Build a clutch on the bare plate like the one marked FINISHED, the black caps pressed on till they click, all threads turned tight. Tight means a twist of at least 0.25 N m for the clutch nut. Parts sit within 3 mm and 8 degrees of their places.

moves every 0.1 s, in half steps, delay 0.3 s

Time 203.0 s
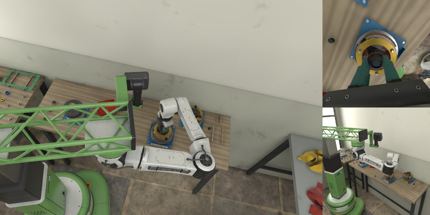C556 R534802413500600500540500409033e568738337

R498500500498540500500
R498500500498542500500
R500500500500490500500
hold
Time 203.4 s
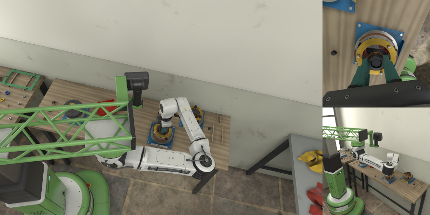C556 R534802413500600500514500401033e568739337

hold
hold
hold
R500500500500496500510
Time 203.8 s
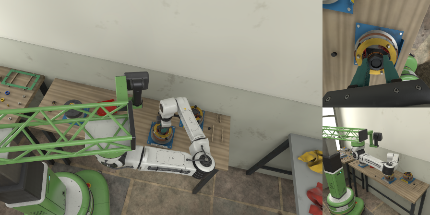C556 R534802413500600500516500401033e568739338

R500500500500496500507
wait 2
R500492500
R500478502
R498466516
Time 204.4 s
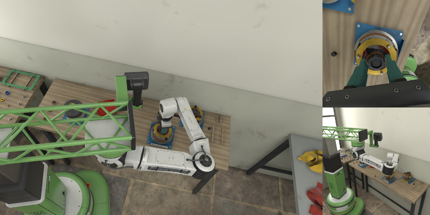C556 R534802413500600500518500402040e568739338

R493466548
R489478579
R488498597
R488520601
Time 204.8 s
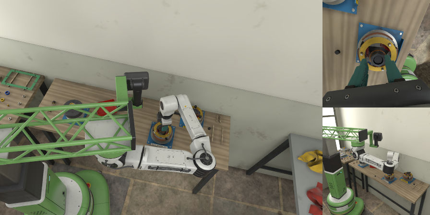C556 R534797417500600500518500402040e568736342

R488536601
R489548593
R491556578
R494556556
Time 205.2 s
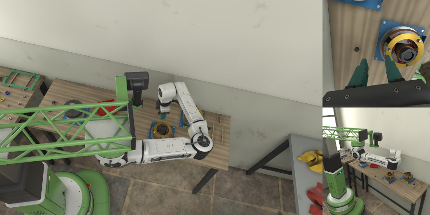C556 R531799438500600499518499402040e566737363

R496546532
R498532514
R499516504
R500506500502500500500
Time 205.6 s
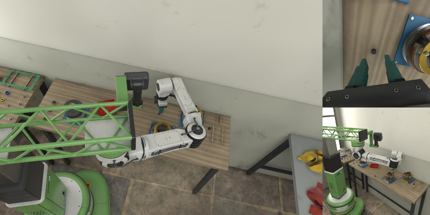C556 R530810450500600499518499402040e562743375

hold
hold
R502516500500502500488
R504534501500504498500
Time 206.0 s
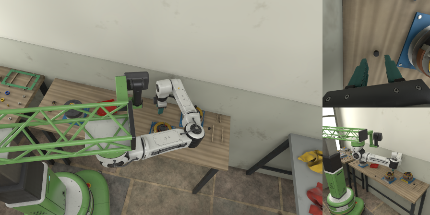C556 R530813451500600500518500402040e562744375

R504544501
R502540500
R500532500
R500520500
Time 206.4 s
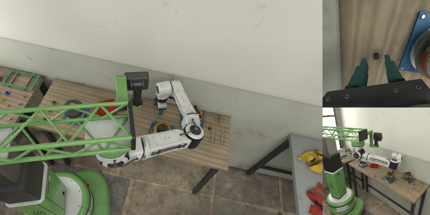C556 R530819451501600500516500401034e561747375

hold
hold
hold
R498500500500500500472
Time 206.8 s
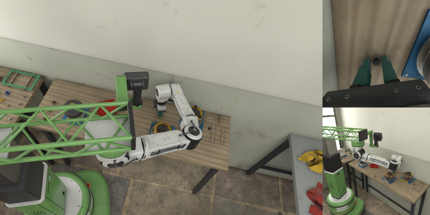C556 R531823451501600500516500401028e561749375

hold
hold
hold
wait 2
R500488498500498500500
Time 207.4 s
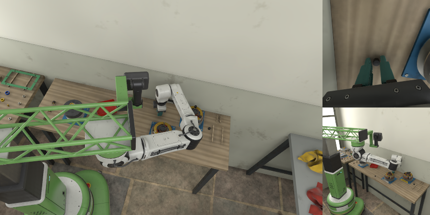C556 R530823451501600500516500401015e561749375

R501472492500494500500
R505450477500478500500e513478478
R511430453500454500500
R515418433500432500500
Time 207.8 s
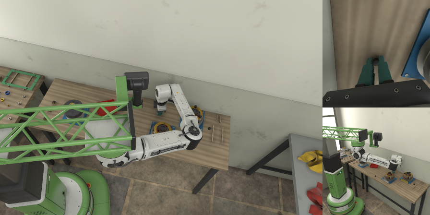C556 R530821450501600500518500402015e561748375

R517418420500418500500
R516432417500414500500
R515450419500418502500
R513476435498434502500
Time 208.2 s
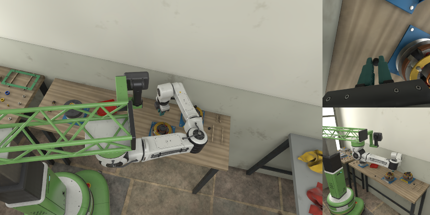C556 R533807440501600501552501415015e567738362

R508504459498458500500
R503518482500480500500
R501512494500492500500
hold
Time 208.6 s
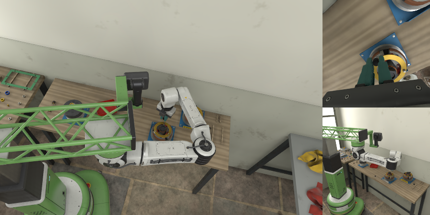C556 R536799425500600501588501452015e569732349

hold
R500500500
R500502500
R502504500
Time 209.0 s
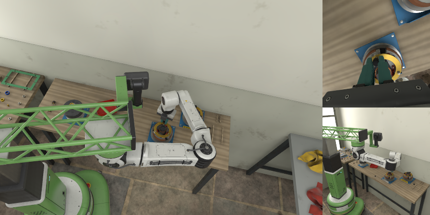C556 R536801424500600501591501458015e569733348

R502506500
R500510500
R498512500
R500512500
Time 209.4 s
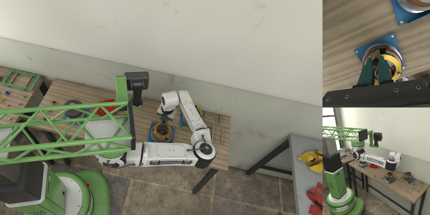C556 R536802424500600501591501458015e569733348

R500510500
hold
R500500500
hold
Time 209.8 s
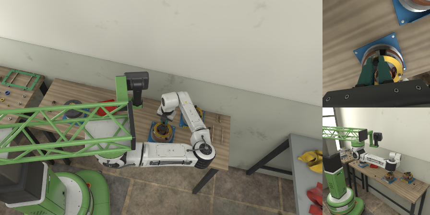C556 R536804424500600501591501458015e569735348

hold
hold
hold
hold
R500500500500500500513
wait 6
R500494500
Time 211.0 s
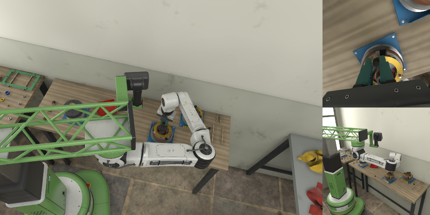C556 R536805424500600501591501458028e569735348

R500486500498500500500
R504482499
R513486496
R519492491
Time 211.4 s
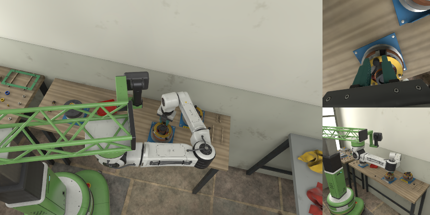C556 R536803424500600500591500458028e569734348

R522498489
R517506492
R509512495
R502514500
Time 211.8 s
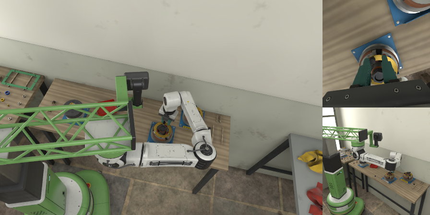C556 R540802422500600500591500458028e569733345

R500516500
R500520500498500498500
R498524500
R500524500
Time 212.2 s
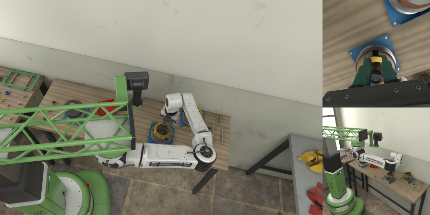C556 R541803422499600500591501458027e569733344

hold
hold
R500506500
R502484500498502498500
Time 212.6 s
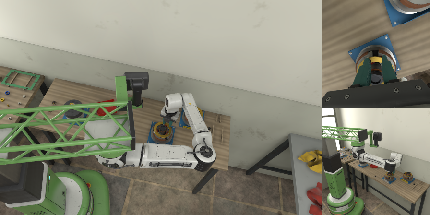C556 R541803422499600500591501458027e569733344

R520450503500512498500
R544426504500526498500
R574434504500542498500
R596456507500552500500
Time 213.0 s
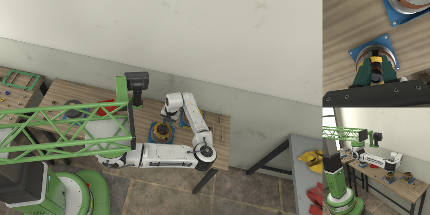C556 R542799422500600500589500455028e569731344

R610476507500560500500
R614492508500562500500
R614506508500562498500
R612516510500562498500
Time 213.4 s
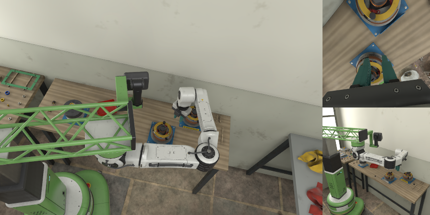C556 R561789423500600500568500427028e569725341

R610528509500560498500
R608536509500558500500
R604546507500556500500
R596556507500554498500
